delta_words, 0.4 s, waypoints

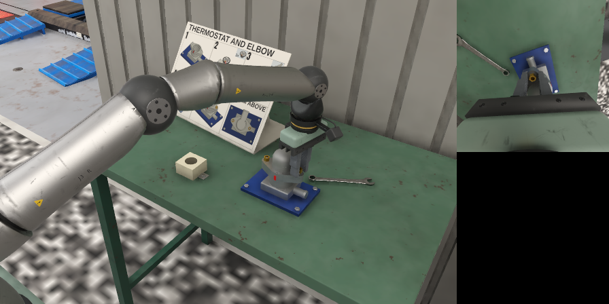R 170 611 809, 0 100 0, -76 0 -65, 22. Base. Camera 704, 0 57 82, 100 0 0

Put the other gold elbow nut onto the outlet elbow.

R up 1 ccw 51 close 15 B500500500
